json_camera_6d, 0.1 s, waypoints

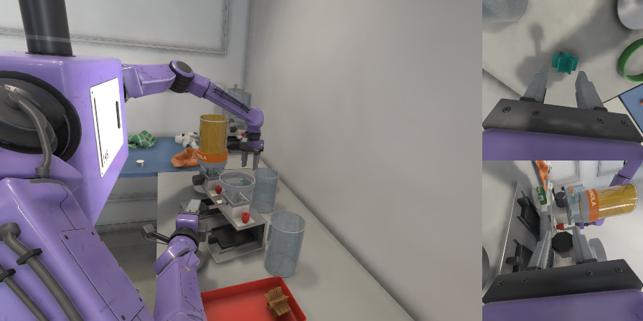R -129 138 721, 1 -36 93, 9 -93 -36, 33. L 38 22 1134, -8 93 35, -83 -26 49, 46. Base. Camera 538, 8 -93 -36
{"right": {"position": [-0.129, 0.138, 0.721], "rotation": [-0.996, -0.084, -0.018, 0.085, -0.930, -0.358], "gripper": 0.033}, "left": {"position": [0.038, 0.022, 1.134], "rotation": [-0.551, 0.251, -0.796, -0.831, -0.258, 0.493], "gripper": 0.046}, "base": [0.000, 0.000, 0.000]}

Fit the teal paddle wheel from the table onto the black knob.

{"right": {"position": [-0.128, 0.139, 0.721], "rotation": [-0.997, -0.078, -0.015, 0.078, -0.929, -0.363], "gripper": 0.000}, "left": {"position": [0.034, 0.047, 1.155], "rotation": [-0.552, 0.258, -0.793, -0.830, -0.258, 0.494], "gripper": 0.046}, "base": [0.000, 0.000, -0.001]}
